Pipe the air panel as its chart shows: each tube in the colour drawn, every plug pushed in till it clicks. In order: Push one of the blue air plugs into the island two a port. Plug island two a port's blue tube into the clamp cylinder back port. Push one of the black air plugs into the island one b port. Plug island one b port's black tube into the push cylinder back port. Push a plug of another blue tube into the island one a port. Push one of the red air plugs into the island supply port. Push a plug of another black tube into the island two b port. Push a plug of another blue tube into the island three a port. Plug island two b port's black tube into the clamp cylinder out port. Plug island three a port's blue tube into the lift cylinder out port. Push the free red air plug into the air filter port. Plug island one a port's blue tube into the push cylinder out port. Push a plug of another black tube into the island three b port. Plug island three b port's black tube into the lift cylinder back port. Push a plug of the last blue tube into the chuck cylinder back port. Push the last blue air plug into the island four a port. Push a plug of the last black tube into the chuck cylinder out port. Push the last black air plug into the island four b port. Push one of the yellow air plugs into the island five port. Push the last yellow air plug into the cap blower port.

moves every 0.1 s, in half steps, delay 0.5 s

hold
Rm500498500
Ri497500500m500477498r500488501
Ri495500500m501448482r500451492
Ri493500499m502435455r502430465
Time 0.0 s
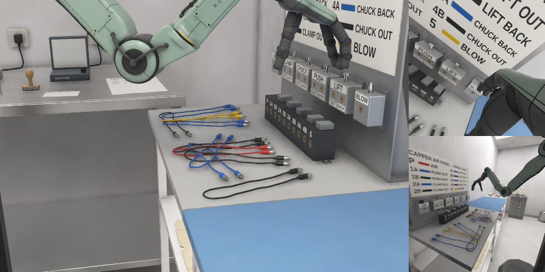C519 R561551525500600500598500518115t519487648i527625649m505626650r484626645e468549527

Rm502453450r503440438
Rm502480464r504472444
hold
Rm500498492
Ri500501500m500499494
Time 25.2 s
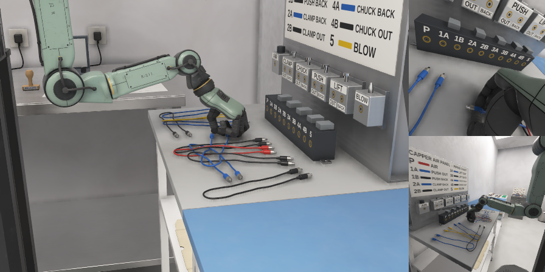C519 R521622603499598519595507469002t522539629i524569630m508552589r487549579e411573569

R500506500m500500496r500501497
hold
Rm500500497r500501497
hold
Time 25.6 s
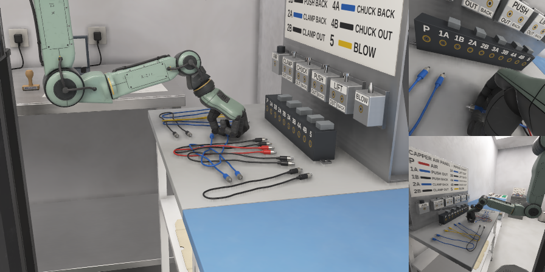C519 R521622603499598519595507469000t523541628i525568629m508552584r487549574e411573569

Rm500501498r500501498
hold
R500496500t501508496i501492497m500501500
R501480502500502500500t502515493i503486493m500501501r500500501
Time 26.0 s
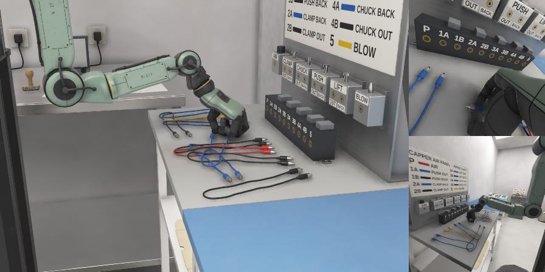C519 R521622603499598519595507469000t523541628i525568629m508552579r487550571e411573569

R507458502501506502500t503521488i504481488
R514440504501518504500m500501500r500501500
R525434508501532507500t502520489i504482489m500500499r500501499
R536446512503550510500t502521488i504480487
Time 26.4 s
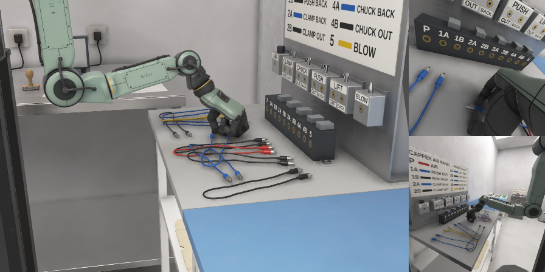C519 R521622603499598519595507469000t523541628i525568629m508553577r487551568e411573569

R545466515506564513500m500500499r500500499
R551484518508574514500
R552496517510578512500
R552502517512578511500
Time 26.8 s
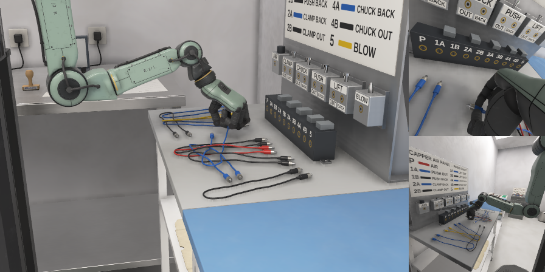C519 R523614604499598519592508463000t523542628i525567630m508554577r487551569e414573570

R549508517513574510500
R548518515511558507500
R547528514507540502500
R543530512504522502500
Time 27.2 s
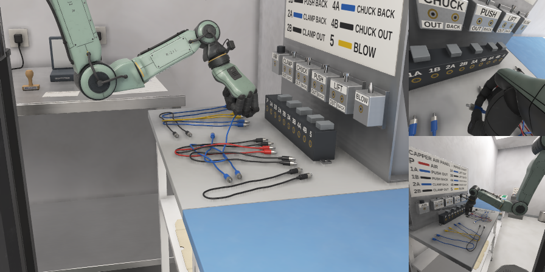C519 R532606607501597524565518426000t522543628i525567630m508554576r487552568e433570579

R539524510501508502500
R524514504500502500500
hold
Rt504519490i504480487m500500499
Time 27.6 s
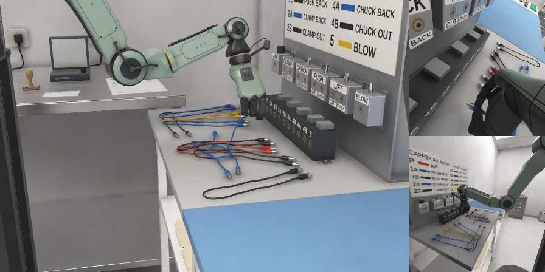C519 R543608611509595531517529406000t521543628i525567630m508554576r487552568e452563587

Rt504514493i503484490m500501498r500501499
Rt503510496i502488493r500501498
Rt503508497i502490494
Rr499500500
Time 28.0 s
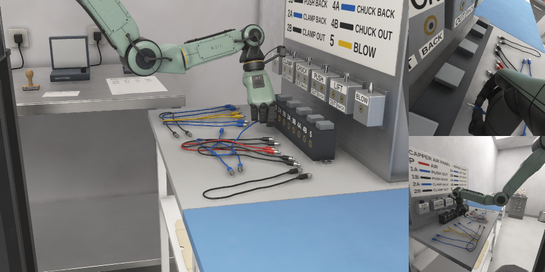C519 R551614613510595531507530405000t521543628i525567630m508554576r487552568e460558590

R504496502500498500500t502511495i503488492m500499501r500500501
R508494501500494500500t502513494i503485491
R511494501500492500500t502516492i503483488
R511496501498494501500i501482488
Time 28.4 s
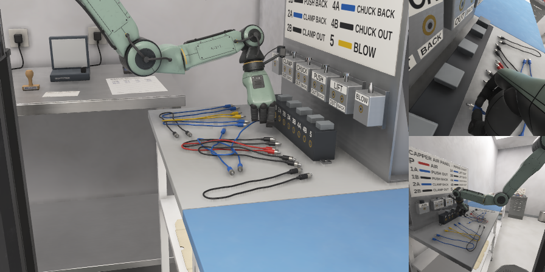C519 R551614613511594531507530405000t522543628i525567631m508555574r486552567e460558590

R510498502498496501500t502511495i501486491m500501499
R511498501500498500500t502508496i501488492
R513496503m500501500
R513494503t503511495i502485490m500499501
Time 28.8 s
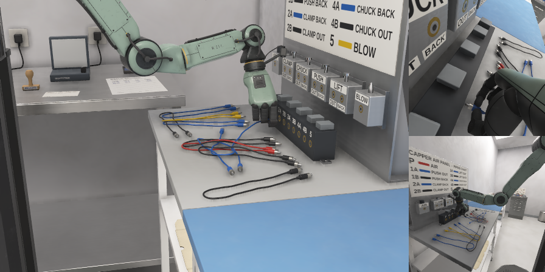C519 R552613613510594531509531405000t523543628i527568631m508554575r486552567e460558590

R510498502t503515492i504484489r500499500
Rt503517491i504482488
Rt503521488i505480487
R505500503t503523486i505478485
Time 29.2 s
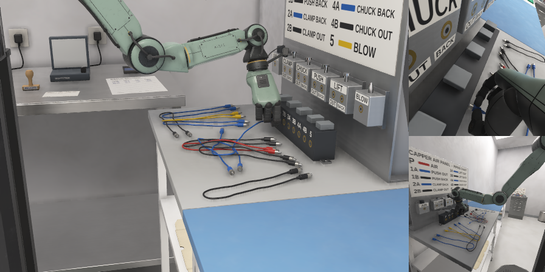C519 R554613613508595531512530405000t522543629i526568632m508555574r486552567e462556591

hold
Ri505477484
hold
hold
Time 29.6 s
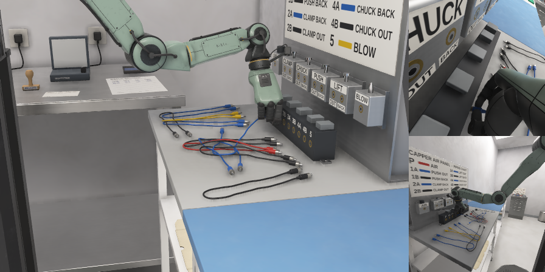C519 R555613613508595531512530405000t522542629i524567631m508554575r486552567e463555591

hold
hold
hold
hold
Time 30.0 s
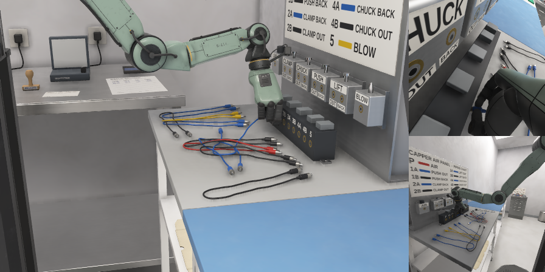C519 R555613613508595531512530405000t522543629i524568632m508554575r486552567e464555591

R505500503
R508500504
R514500504
R517500505
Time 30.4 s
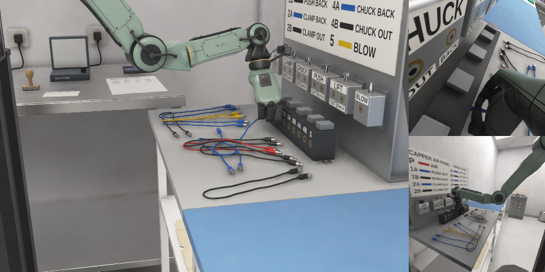C519 R555613613508595531512530405000t522543629i524568632m508554575r486552567e464555591

R517498505
R513498503
R513498503
R511500504t505523486i505475482
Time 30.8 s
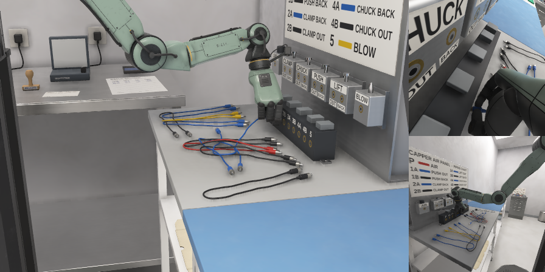C519 R556613613508595531512530405000t522543629i525568632m508554575r486552567e464555591

R511500504
hold
hold
hold
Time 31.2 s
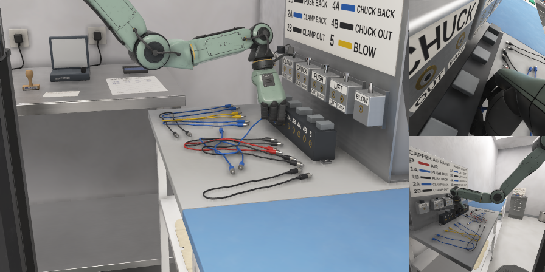C519 R558613614508595531512530405000t520543628i525569633m508554575r486552567e466554592

R508498504
hold
hold
hold
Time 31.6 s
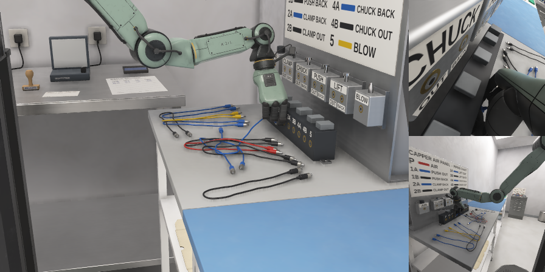C519 R559613614508595531512530405000t519543628i525569633m508554575r486552567e467553592

hold
R490490500500498500500
R472480497499496498500
R454474494496488498500
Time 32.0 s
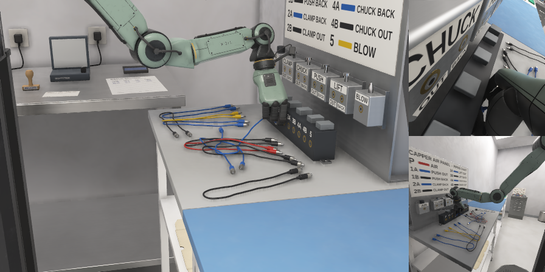C519 R559613614508595531512530405000t519543628i525569633m508554575r486552567e467553592

R445470493490478498500
R454474494483464495500
R468484498480450491500
R477496500476442486500
R480508501477442485500
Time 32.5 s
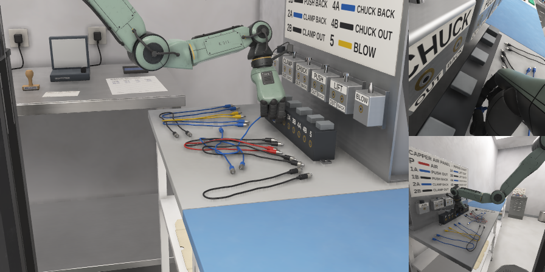C519 R556611614508595531514530405000t519543629i525568633m508554575r486552567e464555591

R479524499483454485500
R476540499490468488500
R478550498495482494500
R483554498497492497500
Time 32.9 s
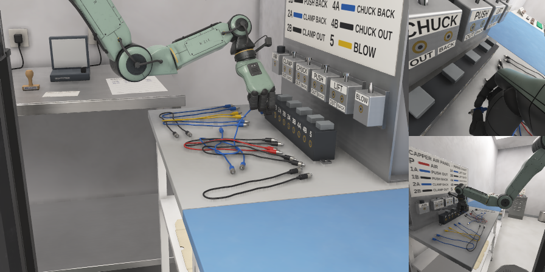C519 R547605612506597522539518410000t520543629i525568633m508554575r486552567e452562589

R490550498t505520489i504478485
R496540498t504516492i503482489m500501498r500501499
R499522498t504512494i502486491
Rm500500499
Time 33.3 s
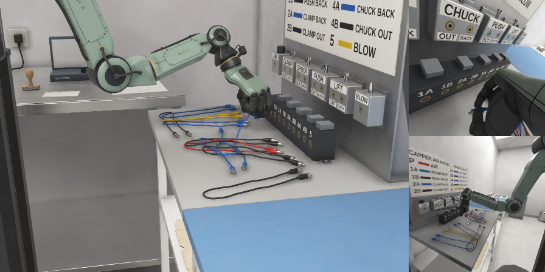C519 R542610612510599512569501428000t520543629i525568633m508554575r486552567e438568584

Rt503514493i503485491m500500501r500500501
Rt503517491i504483489
Rt503519490i504481488
Rt502511495i501489494
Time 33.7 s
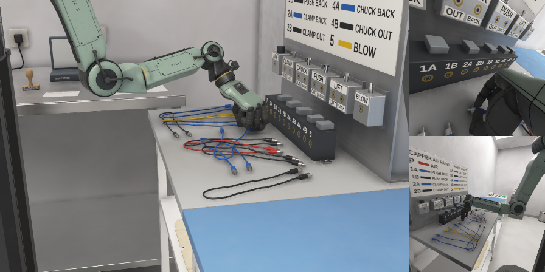C519 R540620611511599511572500431000t520543629i525568633m508554575r486552567e433570582

Rt500501500i500499500m500500499r500500499
Rt500499500i500501500
hold
Rt500499500i500502500
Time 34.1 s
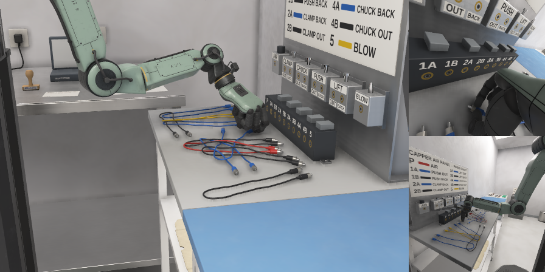C519 R540621611511599511572500431000t522543629i526567632m508555575r486552567e433570581

Rt500498500i500502500m500499501r500500501
Rt500494500i499506500m500499502
Rt501491500i499511499m500498508r500498506
Rt501489500i498512498m500497509
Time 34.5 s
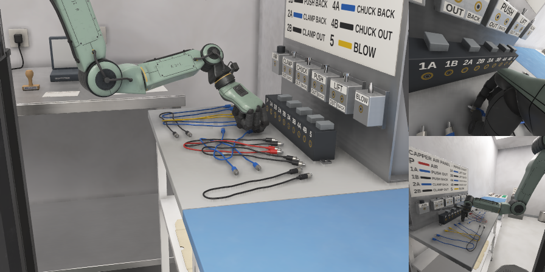C519 R540621611511599511572500431000t522542629i525567632m508555574r486552566e433570581

Rt501490501i499510499m500498509r500496508
Rt500491500i499509499m500500507r500498508
Rt498491504i498509501m500501505
R500500500t497493505i498508503m500501504r500500504
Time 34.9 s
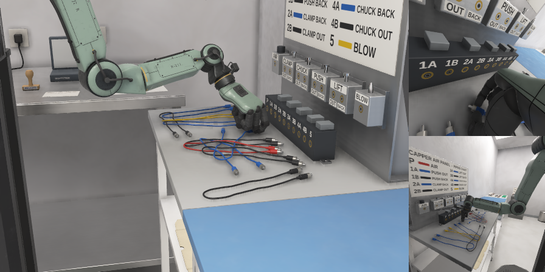C519 R540621611511599511572500431004t521539629i525571632m508554575r486552567e433570581

Rt499496503
Rt498496502
hold
hold
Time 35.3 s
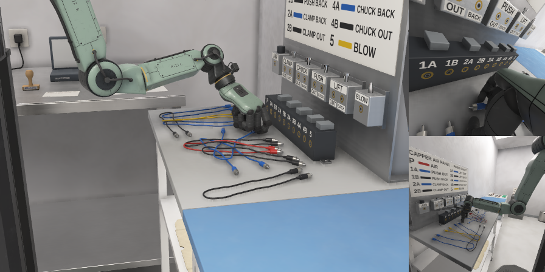C519 R540621611511599511572500431022t522527630i523584630m508551586r487548576e433570581

Rt498496501
Rt499496501
Rt498495502
Rt499496502
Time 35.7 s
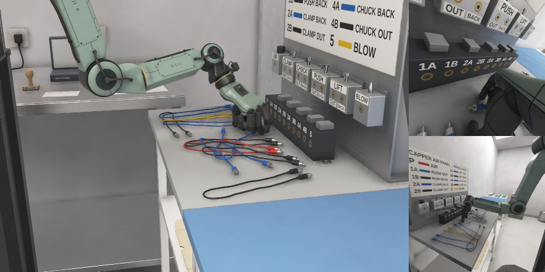C519 R540621611511599511572500431031t521522632i521592633m508552589r487548580e433570582

Rt499496502
hold
Rt500496501
Rt500495501
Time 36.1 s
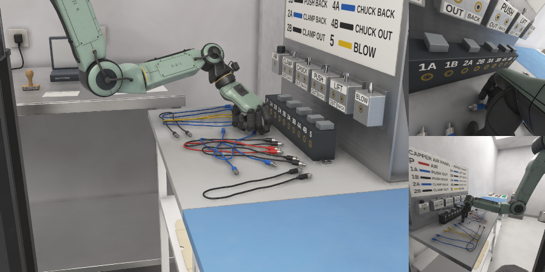C519 R540620611511599511572500431032t520521633i521592633m508552589r487548580e433570582

hold
Rt501496501
hold
hold
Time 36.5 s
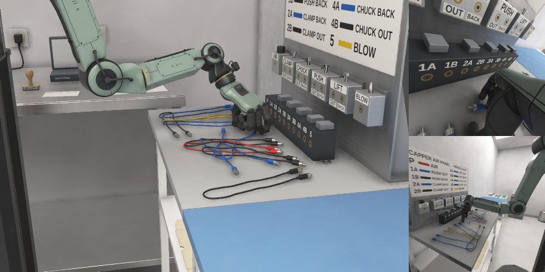C519 R540620611511599511572500431032t520521633i521592633m508552589r487548580e433570582

hold
hold
hold
Rt501497501
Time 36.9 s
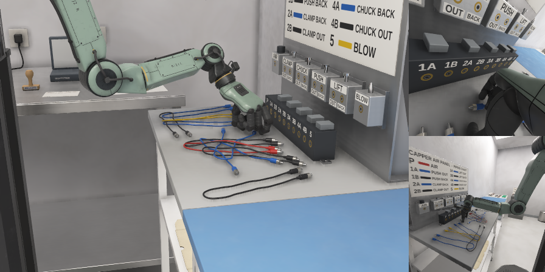C519 R540620611511599511572500431033t520519633i521592633m508552589r487548580e433570582

Rt500498501
hold
hold
Rt500499500
